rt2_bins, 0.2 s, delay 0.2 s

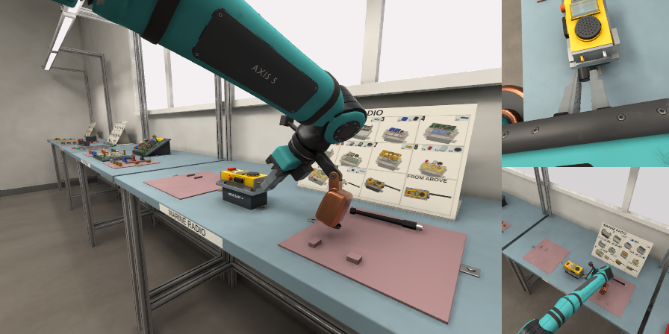R 662 129 72, -5 70 -71, 100 8 0, 15. Camera 277 -254 216, 64 75 -18, 76 -65 -1

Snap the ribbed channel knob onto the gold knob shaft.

0 128 128 128 128 128 128 239
